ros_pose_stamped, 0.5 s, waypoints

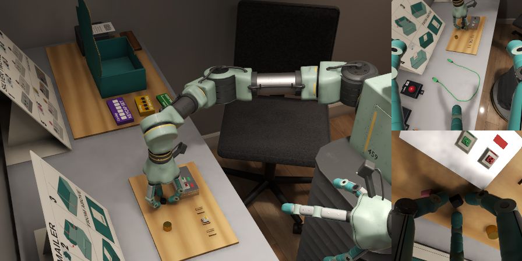R 588 -257 25, 0 0 -100, -2 100 0, 28, tips 0 -22 147, 19 11 146, -19 11 146. L 440 185 343, 33 -76 -56, -82 -53 24, 142, tips 0 82 147, 71 -41 147, -71 -41 147. Base. Camera 887 660 1040, -31 -71 -63, -92 39 0
right_pose: {position: {x: 0.5878, y: -0.2570, z: 0.0252}, orientation: {x: 0.009, y: -1.000, z: 0.001, w: 0.001}}
right_gripper: {position: 0.0280}
right_thumb: {thumb_x: 0.0000, thumb_y: -0.0220, thumb_z: 0.1466}
right_index: {index_x: 0.0191, index_y: 0.0111, index_z: 0.1460}
right_middle: {middle_x: -0.0189, middle_y: 0.0111, middle_z: 0.1462}
left_pose: {position: {x: 0.4396, y: 0.1848, z: 0.3432}, orientation: {x: 0.800, y: -0.374, z: 0.352, w: 0.312}}
left_gripper: {position: 0.1421}
left_thumb: {thumb_x: 0.0000, thumb_y: 0.0820, thumb_z: 0.1466}
left_index: {index_x: 0.0711, index_y: -0.0410, index_z: 0.1465}
left_middle: {middle_x: -0.0711, middle_y: -0.0410, middle_z: 0.1465}
base: {forward: 0.0000, left: 0.0000, turn_left: 0.000}

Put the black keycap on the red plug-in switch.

right_pose: {position: {x: 0.5875, y: -0.2572, z: 0.0230}, orientation: {x: 0.008, y: -1.000, z: 0.001, w: 0.001}}
right_gripper: {position: 0.0196}
right_thumb: {thumb_x: 0.0000, thumb_y: -0.0175, thumb_z: 0.1466}
right_index: {index_x: 0.0155, index_y: 0.0091, index_z: 0.1467}
right_middle: {middle_x: -0.0159, middle_y: 0.0091, middle_z: 0.1472}
left_pose: {position: {x: 0.4395, y: 0.1847, z: 0.3433}, orientation: {x: 0.800, y: -0.374, z: 0.352, w: 0.312}}
